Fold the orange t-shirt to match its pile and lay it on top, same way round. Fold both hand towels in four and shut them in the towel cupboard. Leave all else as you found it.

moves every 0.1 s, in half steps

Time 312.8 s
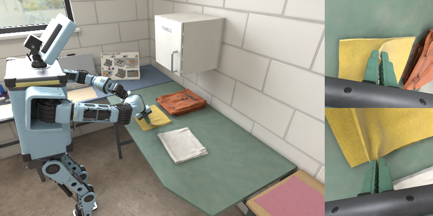C531 R471721564532594516584465542003e445648481 L440720624552581526572441537004e338657628

hold
hold
hold
R495510497498498503500 L493510496
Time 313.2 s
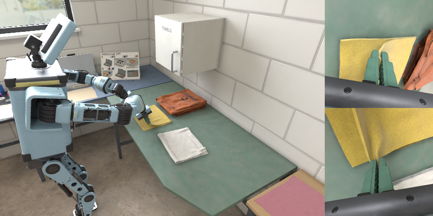C531 R471721564531594515584465542003e445648481 L440721624552581526572442537004e338657628

R491520495495498509500 L485520491500498500500
R490524494495498511500 L479524488
R490520494497498510500 L481522489502498501500
R490522494495498509500 L483522490501498503500
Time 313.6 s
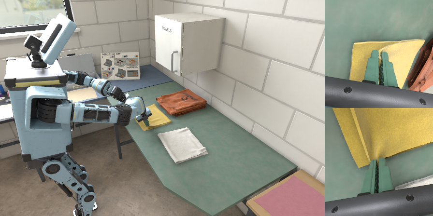C531 R469726562524596513585473545003e444650482 L436726622551581528572442538004e336660627

R490524494495498509500 L482522487
R490524494495498509500 L481522489
R490520494497498510500 L481522489500498500500
R493512496 L490512494
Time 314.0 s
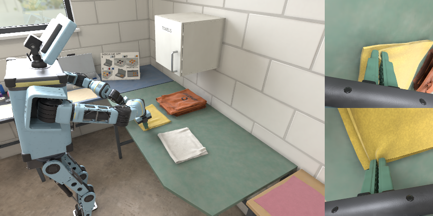C531 R467731561517598510586480547003e442653484 L432730619551581528572442539004e334663627

R498504499499500502500 L497504498
hold
hold
hold
R501500498500500500510 L500498500500500500510
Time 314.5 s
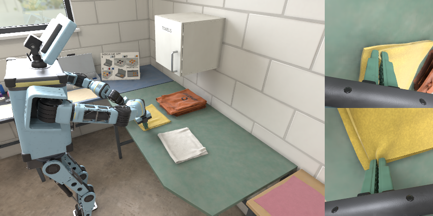C531 R467731561517598510586480547003e442653484 L432731619551581528572442539004e334663626

R501500498500500500520 L498498499
L498498499
R500500500500500500515 L498498499498500499507
hold
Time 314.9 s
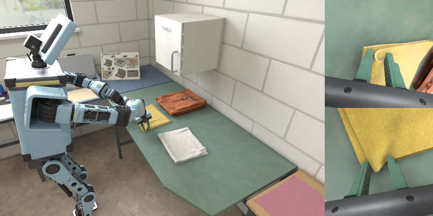C531 R467731561517598510586480547034e442653484 L432730619551581528571442539021e333663627

R500500500500500500511 L498498499500502500507
hold
R501498498 L496496500499500502504e501490505
R502486497 L484488495498498503500
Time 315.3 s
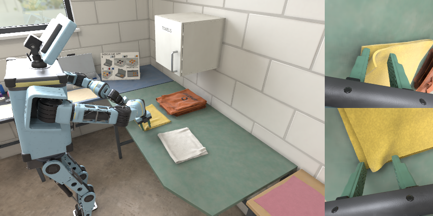C531 R467731561517598510586480547045e442653483 L431730619551582527572442539032e333662627

R502470497500500500505 L471480490496498507503
R502464497 L465476484495500509500
R503460495 L466472486495500509500
R502450492499498497500 L476458490495498509500
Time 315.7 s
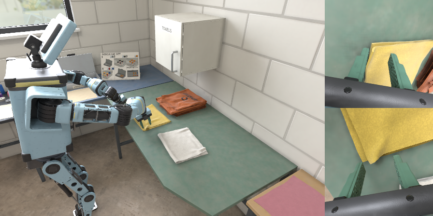C531 R468723560517598510586480547050e445649481 L424724616546585525575448541035e329659630

R502438489502498497500 L486446496494498510500
R500434488503500495500 L489440498493500512500e504462516
R500438488503500495500e520462475 L489442498494500513500e505462515
R500462493 L494464499
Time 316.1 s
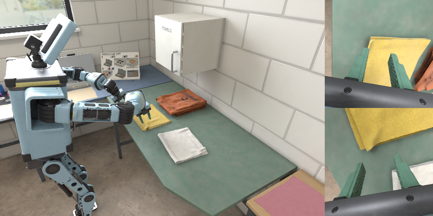C531 R468710557521597512585476547050e449642475 L421712615539590521578456543035e329652634

R499488497 L498488499
hold
hold
R500498500
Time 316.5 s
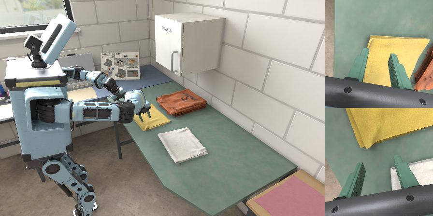C531 R468708557521597512585476547050e450641474 L421710615538590521579457544035e329651634

hold
hold
R500498500
hold
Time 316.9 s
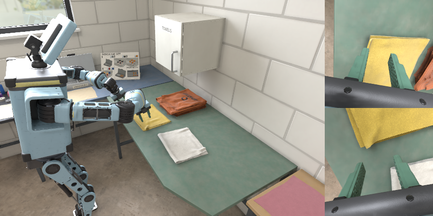C531 R468708557521597512585476547050e450640474 L421710615538590521579457544035e329651634

hold
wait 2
R498502499
R497500498500502500500 B501499501
R497500498 B502498502
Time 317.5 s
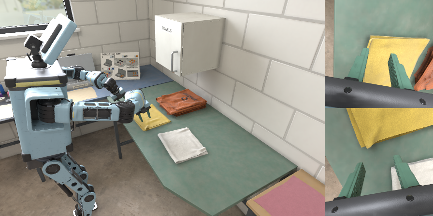C531 R467708557521597512585476547050e450640474 L421710615538590521579457544035e329651634

R498500496 B503497503
R494502494500502500500 B503497504
R491500495 B504496505
R490500494500502500500 B504495505
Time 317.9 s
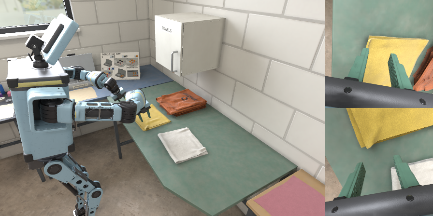C531 R467708557521597512585476547050e453640474 L422710616538590522578457545035e330651633

R493500493 B505495506
R491500492500502500500 B506494507
R488500492500504500500 B507493508
R487500491500504500500 B507493508
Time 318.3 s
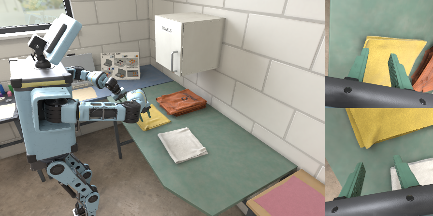C531 R467708557521597512585476547050e457640474 L423710617537590522577457546035e331651632

R486500488500504500500 B507493509
R483500489 B508492509
R483500489500504500500 B509491510
R485500487500504500500 B509491511
